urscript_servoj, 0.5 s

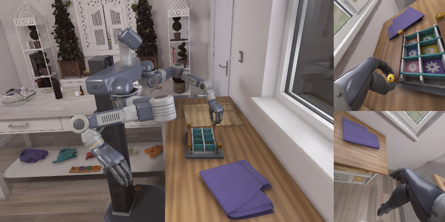R joints 45 102 89 111 -76 -114 -135, 139 -526 202, 0 0 -100, 96 -27 0, 96, tips 15 -12 123, 21 106 124, 4 106 125, -13 107 122, -28 104 102. L joints 54 89 -101 94 96 -43 -14, 513 161 105, 0 0 -100, -64 77 0, 20, tips 15 -28 125, 24 -63 126, 6 -63 125, -10 -43 56, -22 -42 51. Torso joints 530. Base. Camera 474 -1163 755, -18 90 -40, 98 18 -5
servoj([0.7777, 1.7757, 1.5562, 1.9333, -1.3250, -1.9970, -2.3516]) # right
rq_move(0) # right
set_thumb([0.015, -0.012, 0.123]) # right
set_index([0.021, 0.106, 0.124]) # right
set_middle([0.004, 0.106, 0.125]) # right
set_ring([-0.013, 0.107, 0.122]) # right
set_little([-0.028, 0.104, 0.102]) # right
servoj([0.9482, 1.5477, -1.7594, 1.6480, 1.6825, -0.7496, -0.2481]) # left
rq_move(202) # left
set_thumb([0.015, -0.028, 0.125]) # left
set_index([0.024, -0.063, 0.126]) # left
set_middle([0.006, -0.063, 0.125]) # left
set_ring([-0.010, -0.043, 0.056]) # left
set_little([-0.022, -0.042, 0.051]) # left
set_torso([0.530])
set_base([0.000, 0.000, 0.0000])

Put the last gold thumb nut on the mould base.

servoj([0.7750, 1.7758, 1.5556, 1.9340, -1.3247, -1.9961, -2.3499]) # right
servoj([0.9451, 1.5256, -1.7772, 1.6399, 1.6621, -0.7358, -0.2511]) # left
rq_move(242) # left
set_thumb([0.017, -0.039, 0.122]) # left
set_index([0.023, -0.056, 0.124]) # left
set_middle([0.006, -0.060, 0.124]) # left
set_ring([-0.010, -0.043, 0.055]) # left
set_base([0.000, 0.000, -0.0001])
